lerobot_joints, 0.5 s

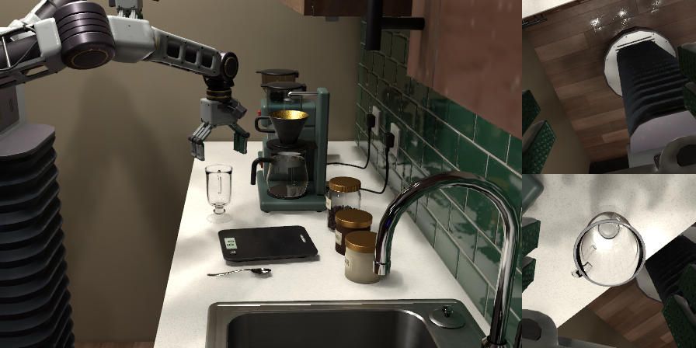R joints 111 3 -121 67 -58 74 -67, 633 49 179, -1 -1 -100, -86 -51 1, 112. L joints 143 44 -106 112 -48 97 -115, 409 136 450, 0 0 -100, 0 -100 0, 112. Torso joints 432. Camera 673 -1446 620, 4 95 -31, 100 -4 1
{"right_j1.pos": 111.3, "right_j2.pos": 3.0, "right_j3.pos": -120.5, "right_j4.pos": 67.2, "right_j5.pos": -58.0, "right_j6.pos": 74.0, "right_j7.pos": -67.3, "right_grip.pos": 100, "left_j1.pos": 143.2, "left_j2.pos": 44.1, "left_j3.pos": -106.5, "left_j4.pos": 111.5, "left_j5.pos": -47.7, "left_j6.pos": 97.3, "left_j7.pos": -115.4, "left_grip.pos": 100, "t1.pos": 432.1}

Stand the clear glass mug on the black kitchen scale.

{"right_j1.pos": 110.8, "right_j2.pos": 2.9, "right_j3.pos": -120.9, "right_j4.pos": 67.3, "right_j5.pos": -58.5, "right_j6.pos": 73.0, "right_j7.pos": -66.0, "right_grip.pos": 100, "left_j1.pos": 143.2, "left_j2.pos": 44.1, "left_j3.pos": -106.5, "left_j4.pos": 111.5, "left_j5.pos": -47.8, "left_j6.pos": 97.3, "left_j7.pos": -115.5, "left_grip.pos": 100, "t1.pos": 432.2}
